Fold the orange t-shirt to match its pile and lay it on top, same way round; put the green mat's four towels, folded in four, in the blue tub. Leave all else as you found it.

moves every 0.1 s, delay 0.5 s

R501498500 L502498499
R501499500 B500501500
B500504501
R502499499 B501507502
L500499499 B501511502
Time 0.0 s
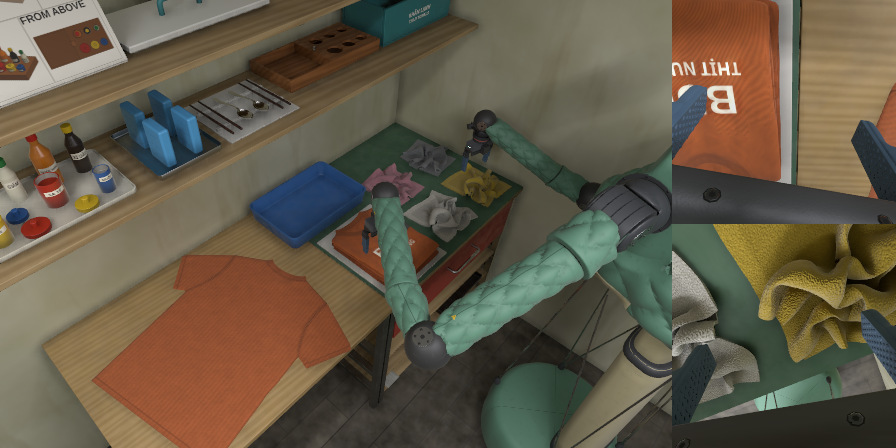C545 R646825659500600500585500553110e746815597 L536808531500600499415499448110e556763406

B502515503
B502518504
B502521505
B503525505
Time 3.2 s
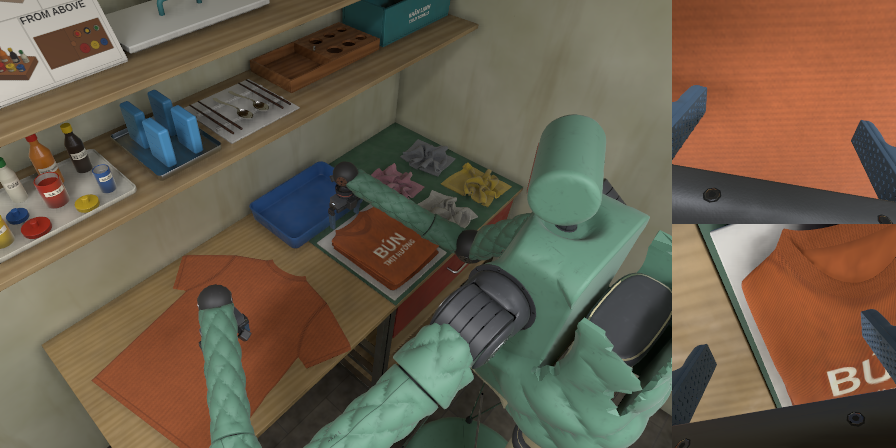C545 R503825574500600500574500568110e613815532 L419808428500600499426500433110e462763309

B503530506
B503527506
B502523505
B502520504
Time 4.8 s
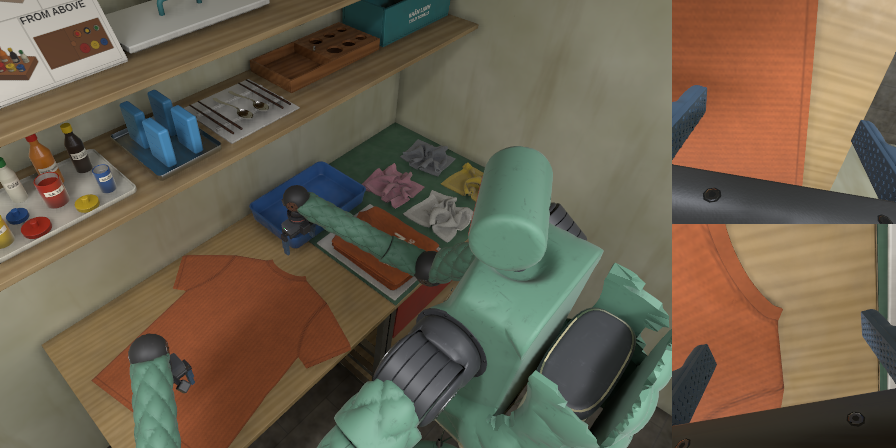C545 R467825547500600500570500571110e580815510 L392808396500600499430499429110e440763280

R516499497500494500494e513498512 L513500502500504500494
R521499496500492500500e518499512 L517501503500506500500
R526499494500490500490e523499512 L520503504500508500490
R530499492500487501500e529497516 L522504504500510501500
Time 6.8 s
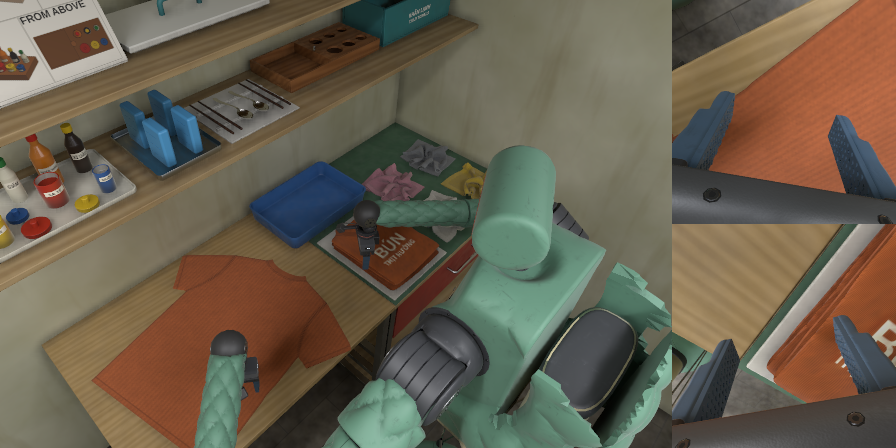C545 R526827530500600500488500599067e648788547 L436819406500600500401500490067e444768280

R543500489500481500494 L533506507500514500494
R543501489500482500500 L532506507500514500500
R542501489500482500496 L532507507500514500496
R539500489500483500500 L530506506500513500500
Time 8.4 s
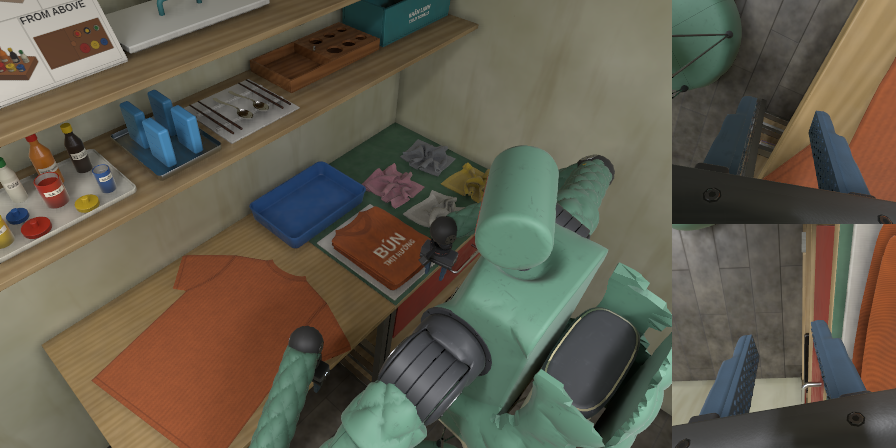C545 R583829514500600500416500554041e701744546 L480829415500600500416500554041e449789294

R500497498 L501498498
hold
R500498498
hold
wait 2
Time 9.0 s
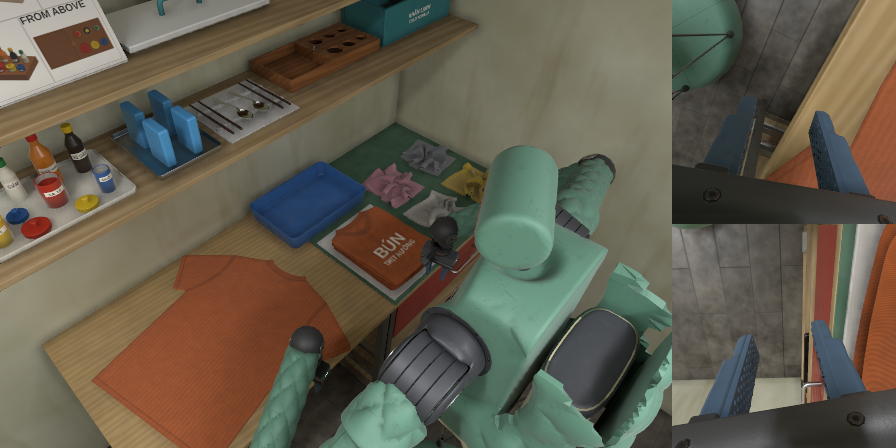C545 R583829514500600500416500554041e701744546 L480829415500600500416500554041e449789294

B501505500
B504513500
B507522500
B510530500
B512538500
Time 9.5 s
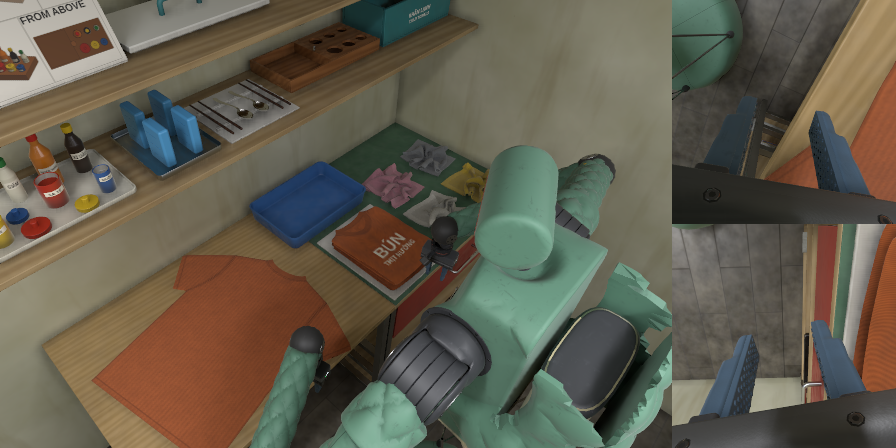C545 R583829514500600500416500554041e701744546 L480829415500600500416500554041e449789294

B514546499
L500499498 B516551499
B518557499
B518560500
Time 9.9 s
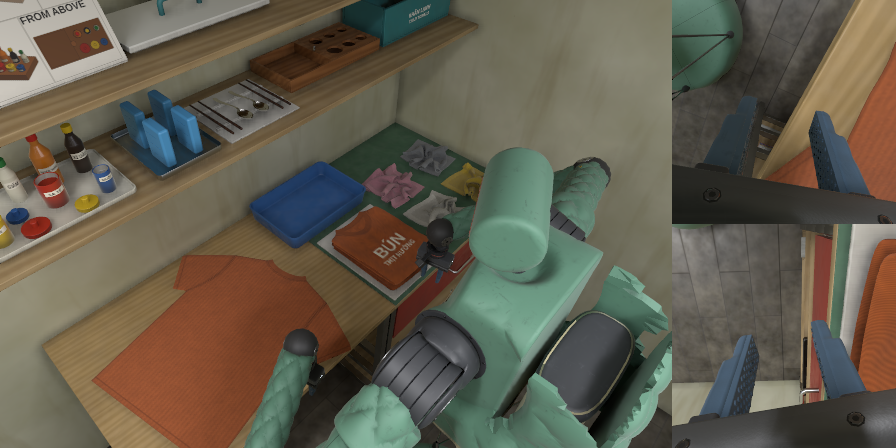C545 R578829511500600500416500554041e696744544 L475829412500600500416500554041e444788291

B518561500
B519562500
B519560499
B518557499
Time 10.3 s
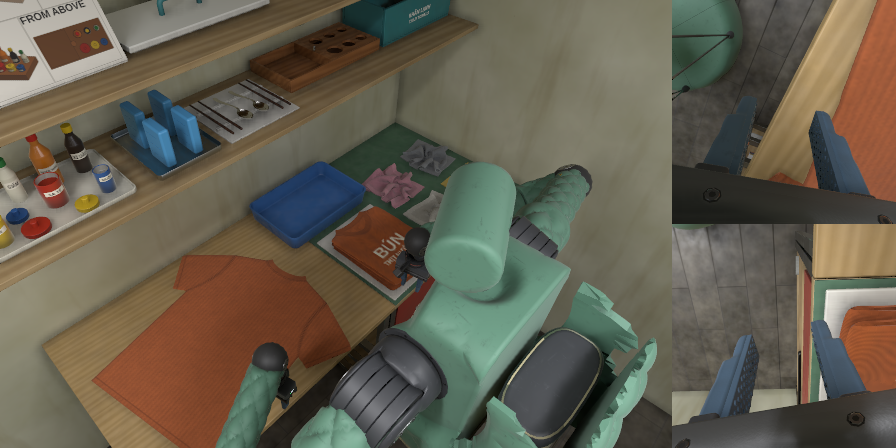C545 R558829500500600500416500555041e679744534 L455829402500600500416500554041e427788282

B517554500
B515549500
B513543500
B511536500
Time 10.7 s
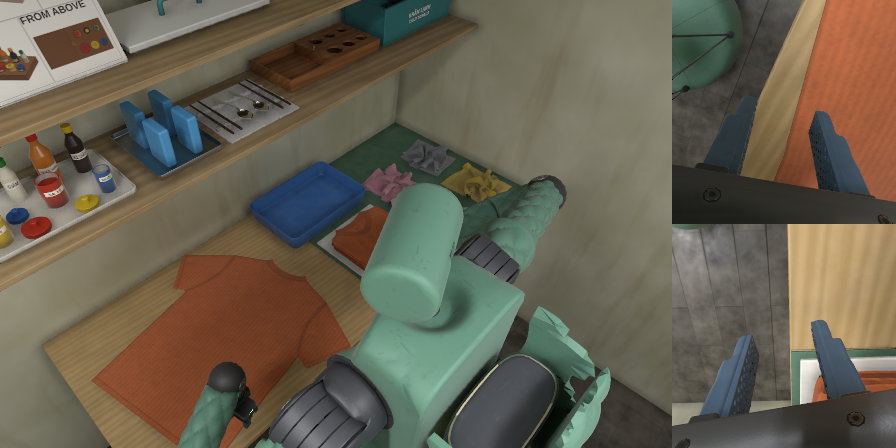C545 R531829485500600500416500555041e649744518 L428829387500600500416500554041e396789266

B509527500
B506518499
B503509500
hold
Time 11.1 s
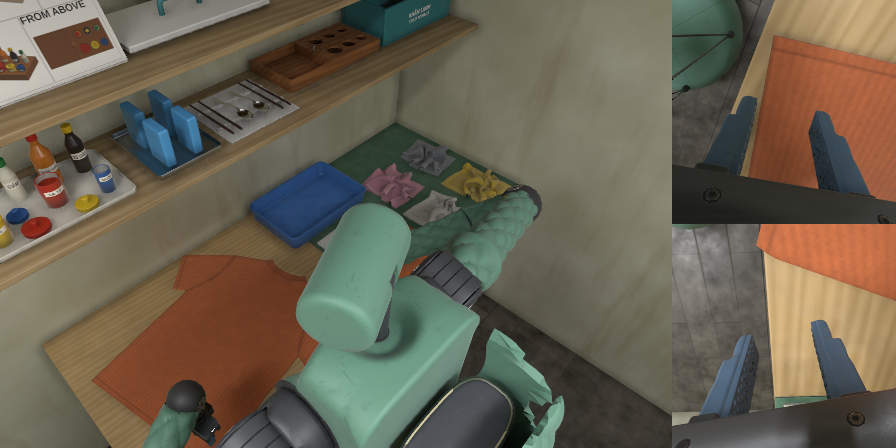C545 R513829476500600500416500555041e634744509 L410829378500600500416500554041e381789258

hold
hold
hold
hold
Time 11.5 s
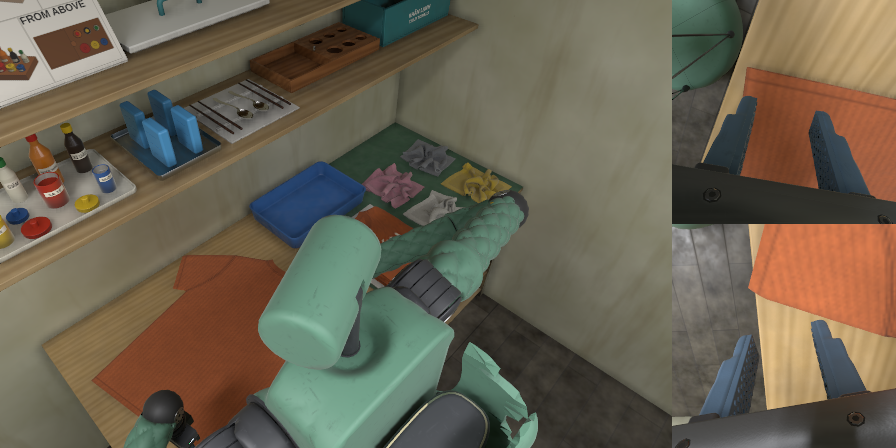C545 R503829471500600500416500555041e622743503 L400829373500600500416500554041e369789252

hold
hold
hold
R498505496 L504505501
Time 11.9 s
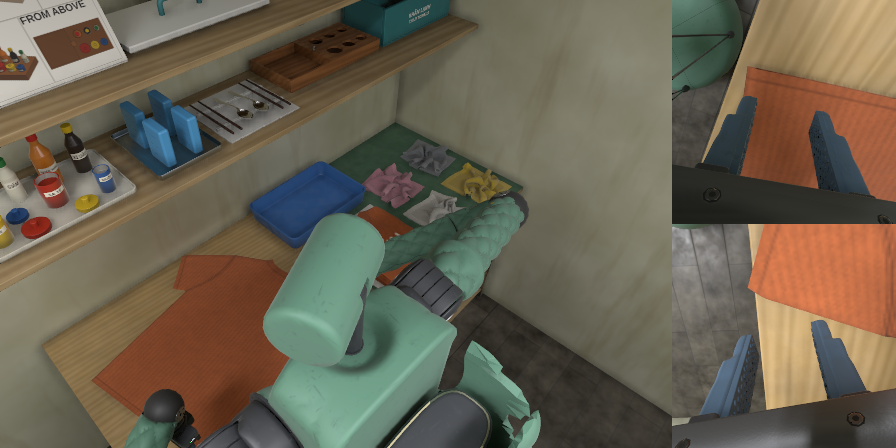C545 R504829471500600500416500555041e622744503 L401829373500600500416500554041e369789252

R494512492 L507512504
R488523487 L511522507
R484530485 L514530509
R485534485 L514534509
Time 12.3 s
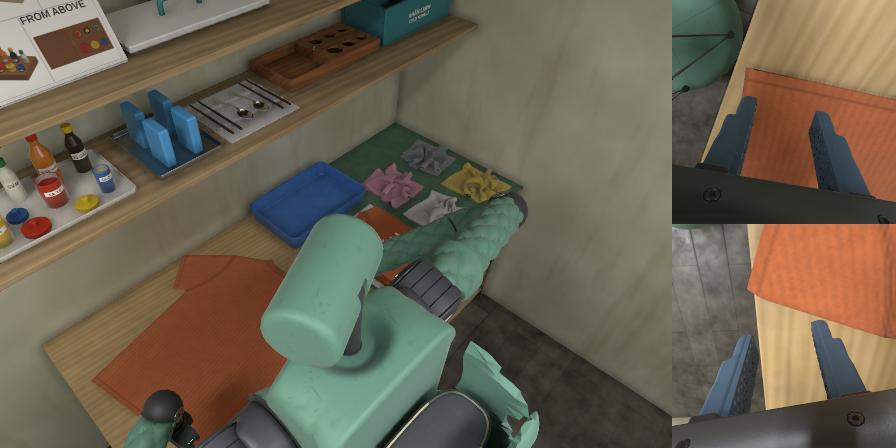C545 R504829471500600500416500555041e622744503 L400829373500600500416500554041e369789252

R488533487 L511534507
R493532491 L508532504
R497528495 L504528501
R500525497 L501526499
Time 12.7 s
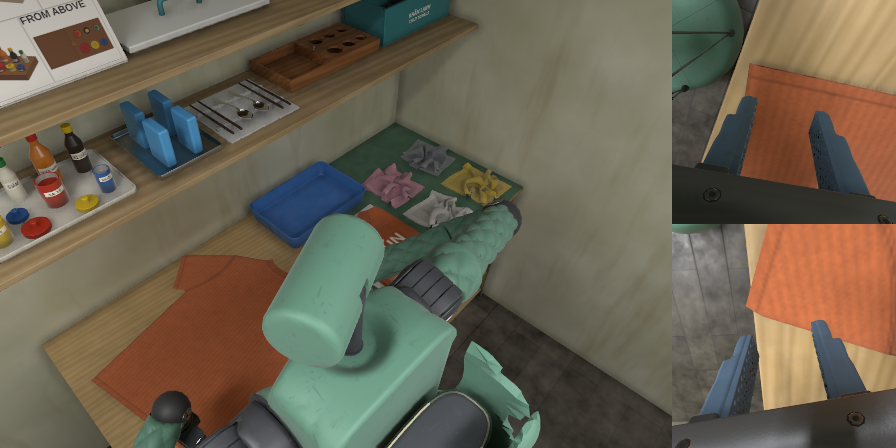C545 R499838467500600500416500555041e617756502 L405838376500600500416500554041e373795255

R500521499 L500522499
R500515499 L500515499
R500509499500499500500 L500509499
hold
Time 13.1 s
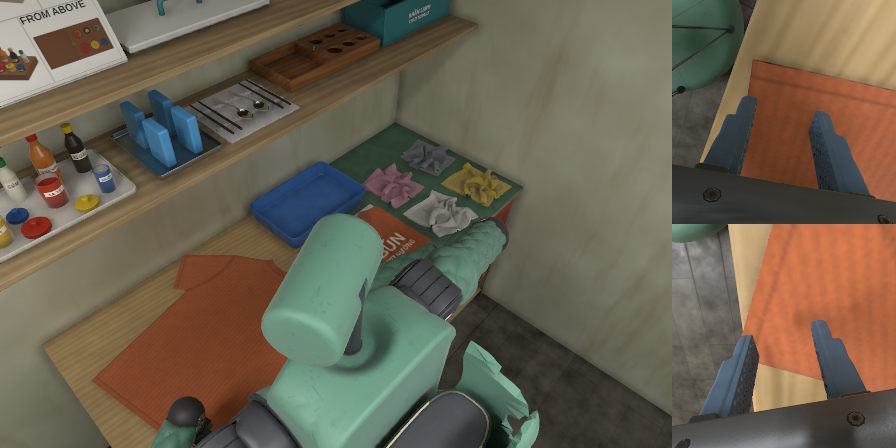C545 R496853463500600500416500555041e612767498 L408852378500600500416500554041e378800256

hold
hold
hold
R500499499
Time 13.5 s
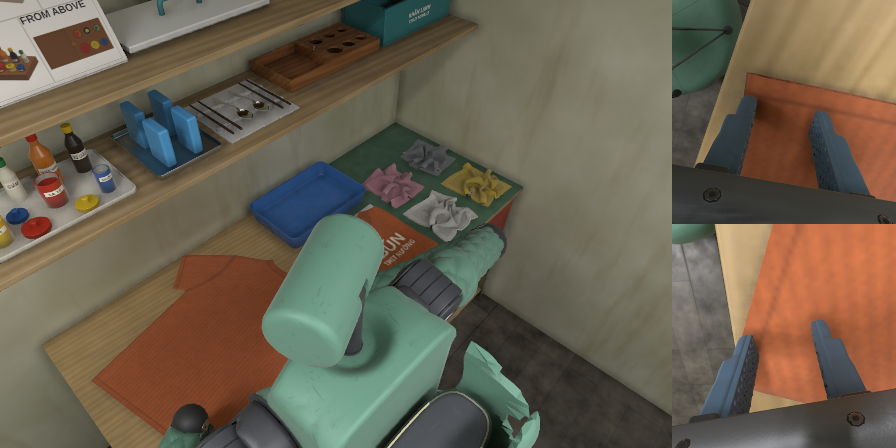C545 R496859463500600500416500555041e612770497 L408859378500600500416500554041e379801256

hold
L499499499
hold
L500499499
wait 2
R500500499 L500500499
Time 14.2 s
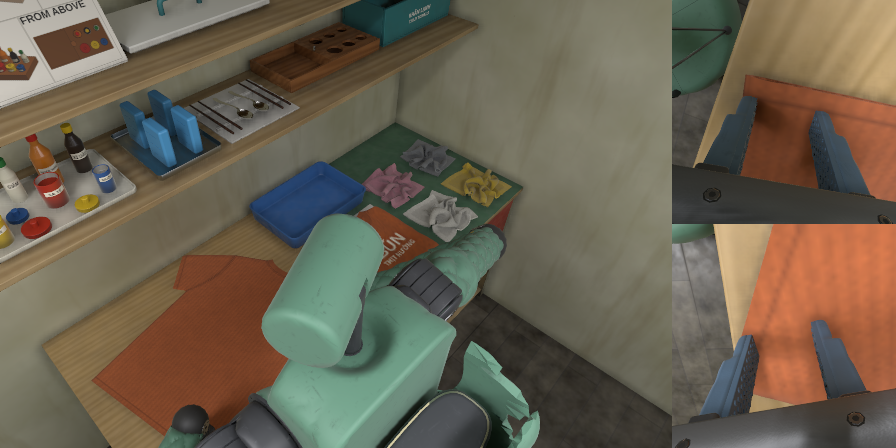C545 R495860463500600500416500554041e612771497 L408860378500600500416500554041e379801256

R500501499 L500501499
R501501499 L500502499
R501501499500500500497 L501502499
R500501499500500500509 L501502499500500500497
R500501499
L500502499
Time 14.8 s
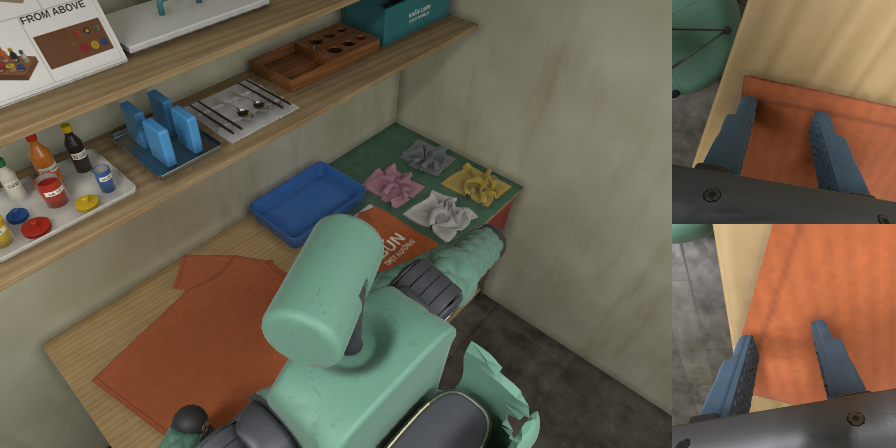C545 R495861463500600500416500554041e612771497 L408860378500600500416500554041e379801256

R500501499
hold
L500501499
hold
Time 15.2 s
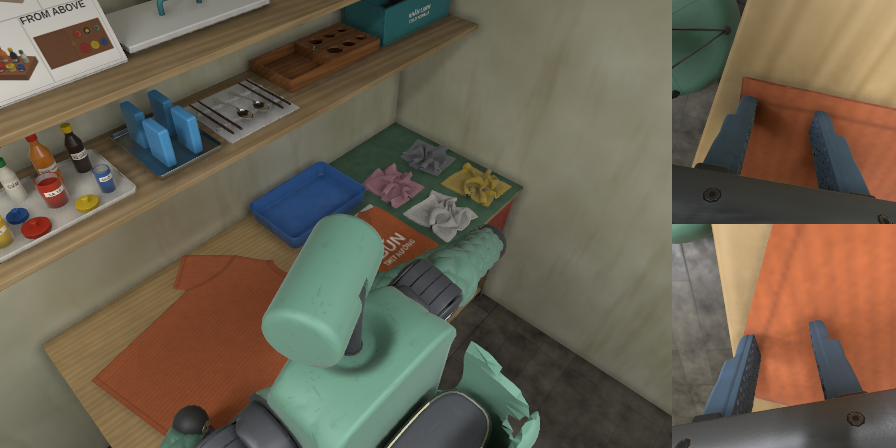C545 R495861463500600500416500554038e612771497 L408861378500600500416500554041e380801256

L500501498500500500503
hold
hold
L500501499500500499497
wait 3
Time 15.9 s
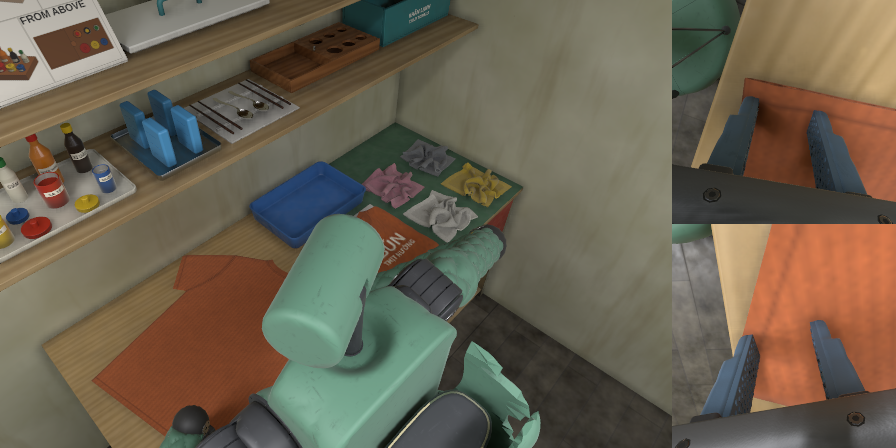C545 R495861463500600500416500554040e611771497 L408861378500600500416500554038e380801256

R500501499501500500495 L500501499500500500497
R499501500 L499501499
R498501501500500500490 L498502500500500500495
R497501501 L497501501
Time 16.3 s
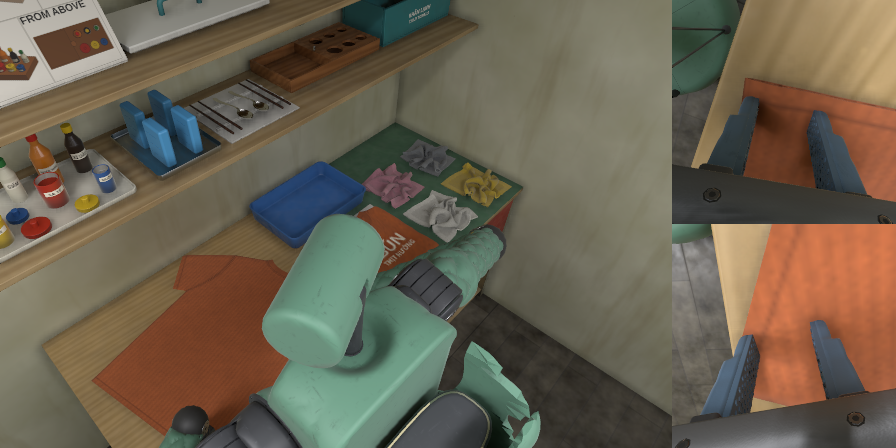C545 R495861463500600500416500554040e611771497 L408861378500600500416500554038e379801256

R497501501500500500495 L497501501499500500495
R497501501 L497502500
R497501500500501501495 L497502500500500500495
R497501500 L497501500
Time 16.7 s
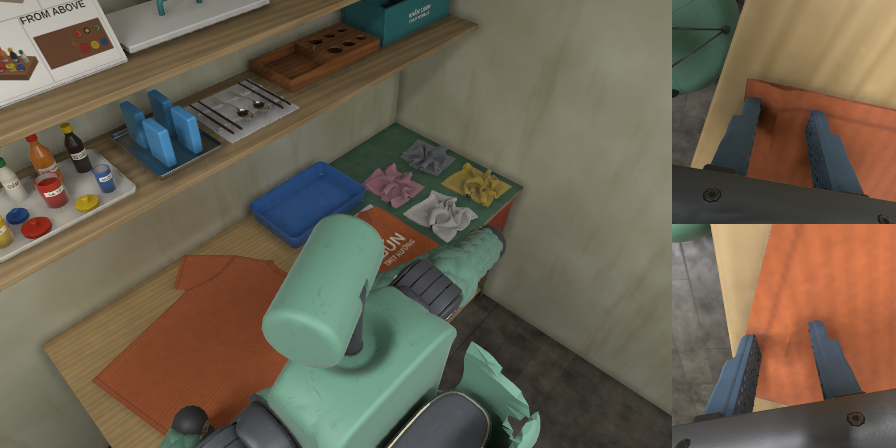C545 R495861463500600500416500554035e611772497 L408861378500600500416500554035e379801256

R498501500501500500494 L497501500500500500495
R497501501 L497502501
R497501501500500500496 L497502501500500500495
R497501501 L496501501
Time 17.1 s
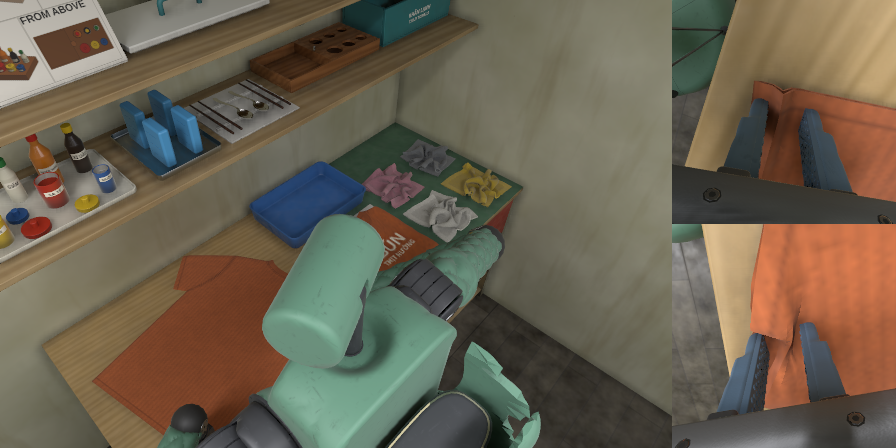C545 R494861464500600500416501554020e610772497 L407861379500600500416500554020e379801257

R498501501500500500497 L496501500500500500497
R498501501 L497502500
R498501500501500500495 L498502500
L498501500
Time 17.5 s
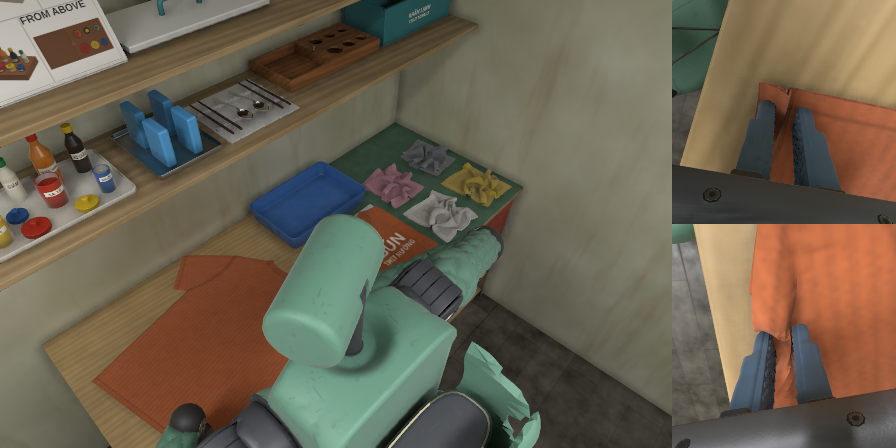C545 R493861465500600500416500554011e609773497 L406861380500600500416500554011e379802257

R499501500
hold
hold
R500502499
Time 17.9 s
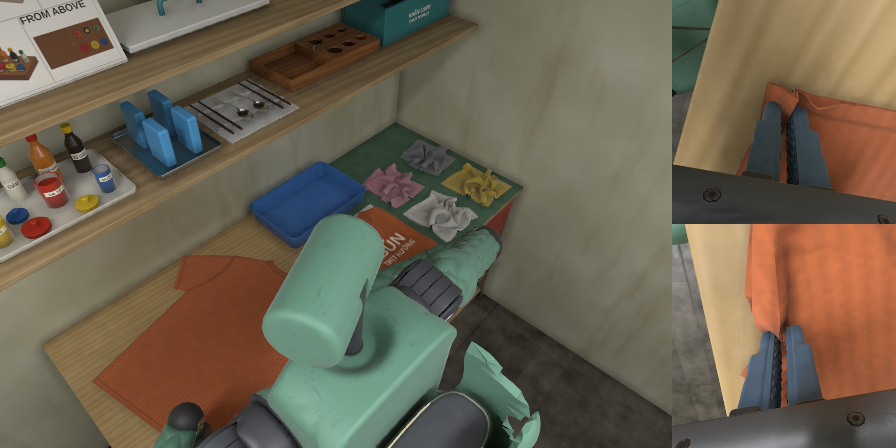C545 R492861466500600499416501554006e609773497 L405861380500600500416500554007e378801257

hold
R500501499
hold
L500502499
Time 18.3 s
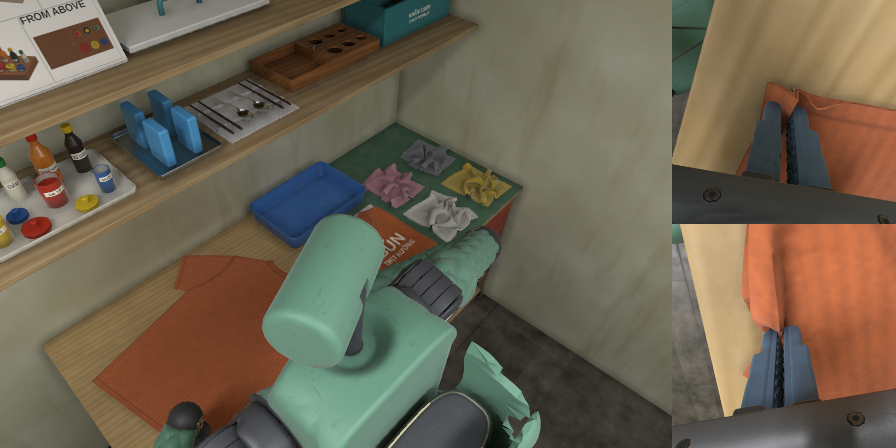C545 R492861466501600500416500554003e608774497 L404861381500600500416500554007e378801258

hold
hold
L500501499
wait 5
L500502499
hold
hold
L499501499
hold
hold
L500502499
hold
L500501499
hold
hold
hold
hold
L500502499
hold
hold
L500501499
hold
hold
hold
L500502499
hold
hold
L500501499
hold
hold
hold
L500502499
hold
hold
L500501499
hold
hold
hold
L500502499
hold
hold
R499500500 L500501499500500499500
R498497501499500500500 L499500500
R495490503499500498500 L498497500499500498500
R493482504498500497500 L497494501498500496500
R488473506498500496500 L495491502497500495500
R485468509497500496500 L494489502496500494495
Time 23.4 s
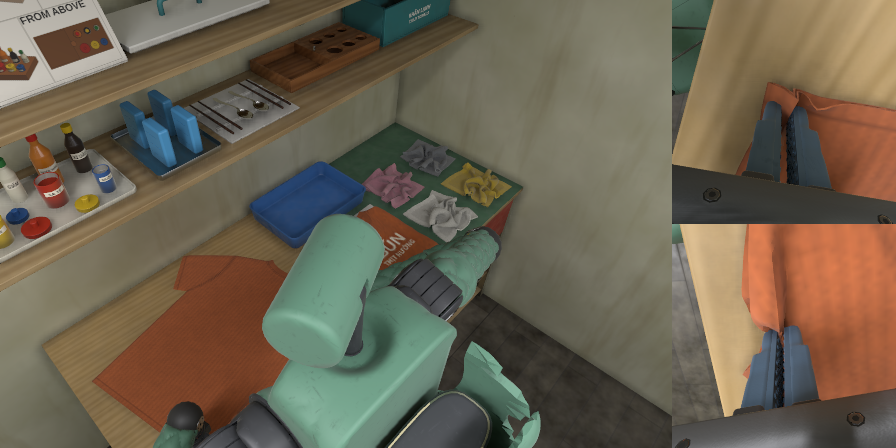C545 R492861466500600500416500554003e608774497 L404861381500600500416500554007e378801258

R481465511497500495500 L492488503496500494500
R479465512497500495500 L492487504496500494500
R476466513497500495500 L492487504496500494500
R476469515497500495500 L490487504497500494500
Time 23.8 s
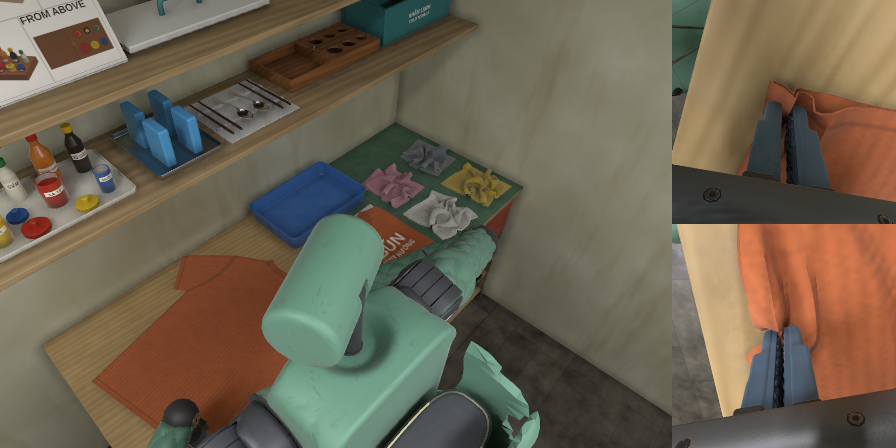C545 R488854468504600497416505554003e605773500 L403859382505600497416506554006e377801260

R473472516497500496500 L490489505497500494500
R472475517498500496500 L489490505496500494500
R470478518498500495500 L489491506496500493500
R471483518497500495500 L489493505496500494500
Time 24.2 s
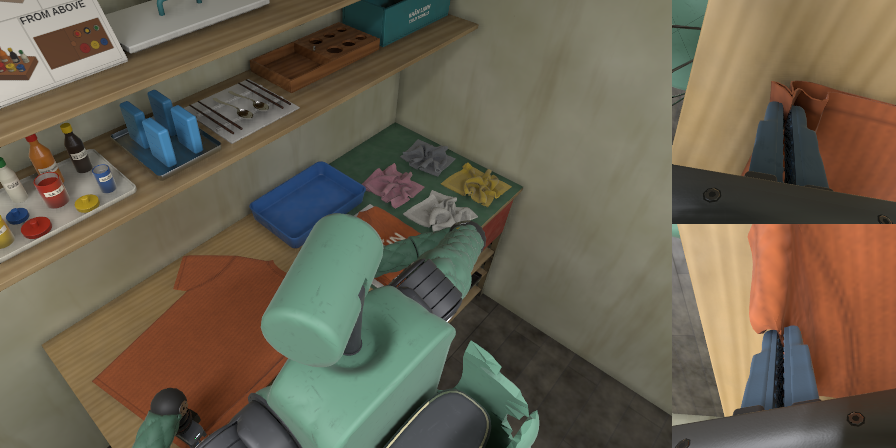C545 R481842473510599493417512554003e599773503 L400855383513599491417516554004e374801263

R473488516497500496500e464499511 L490494505497500495500
R477492513498500497500e469491514 L491496504497500496500e489495513
R485495509e477489512 L494497503498500497500e486491510
R492497505500500499500e485492508 L497498501499500498500e488492508
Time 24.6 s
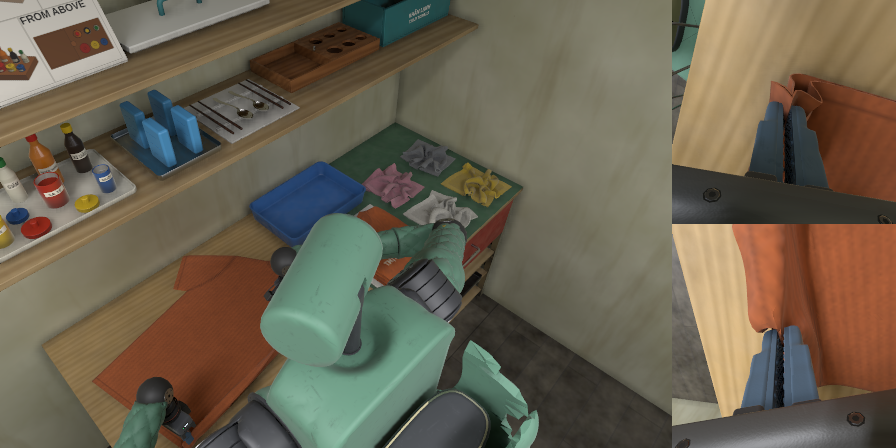C545 R469830481517598489418520553003e586776508 L395850386522597486419526552004e371801268

R497498502e491496504 Le494496505
hold
hold
R501499499 L500499499
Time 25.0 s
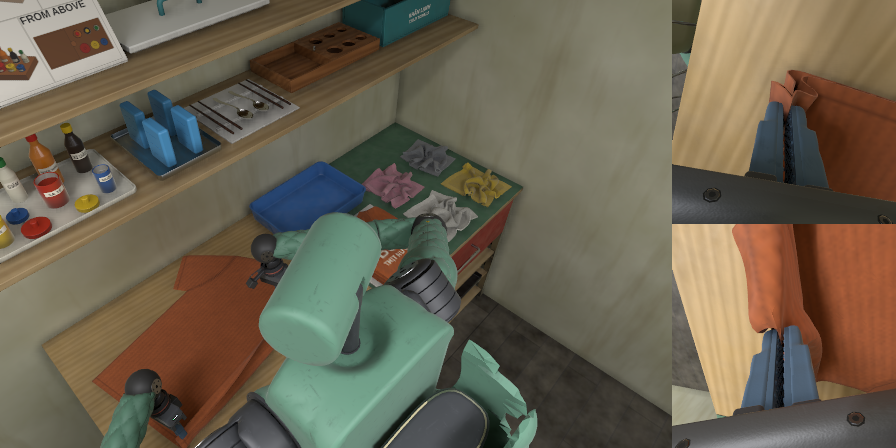C545 R457826488522596485419527552003e570774514 L391849389529594481421535551004e367799273

hold
hold
hold
R501499500
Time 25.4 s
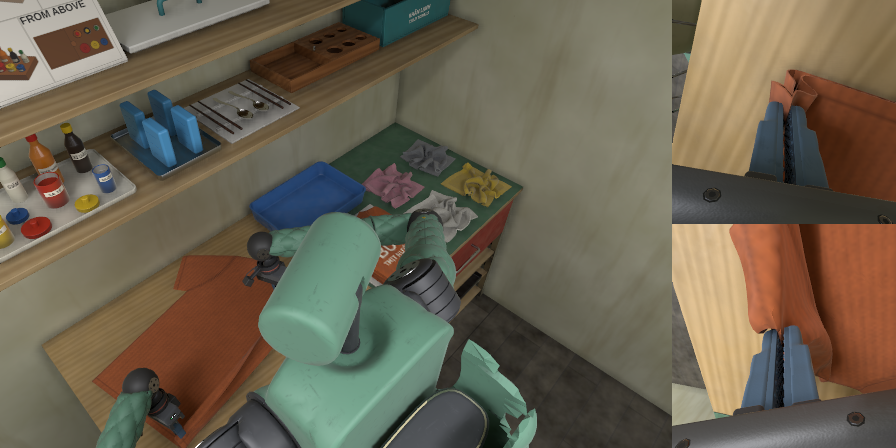C545 R456826489523596485419527552003e569772515 L391848389530593481421536551004e365797273

hold
hold
hold
hold
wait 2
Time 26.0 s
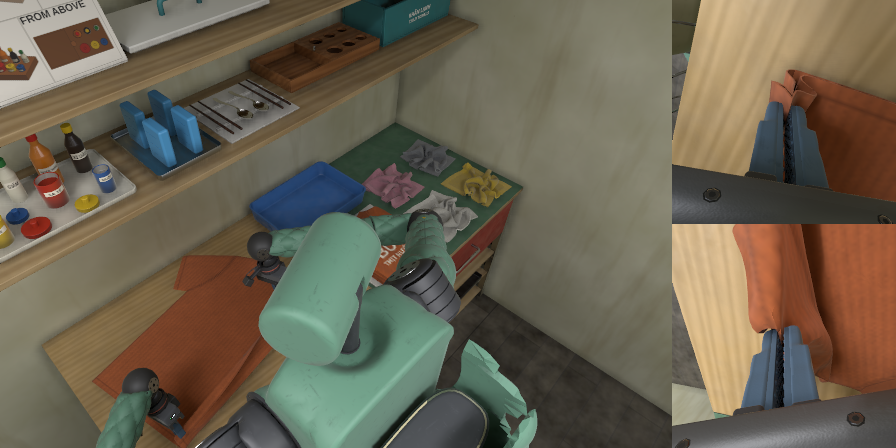C545 R456826489523596485419527552003e569772515 L390849389530593481421536551004e365797273

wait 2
R498497500499500499500e491498503 L500497500500500499500
R493496502499499498500e485494507 L498496501499501498500
R487498507499499497500e477492509 L495497503498501497500e493499511
R481500511498500497500e472497506 L493499504498500496500e489495513
R474504515497500497500e466499505 L490500505497500495500e486491514
R471509517497500496500e461494507 L489501505496500494500e488494516
R471513518498500496500e459496504 L489502506496500494500e488493517
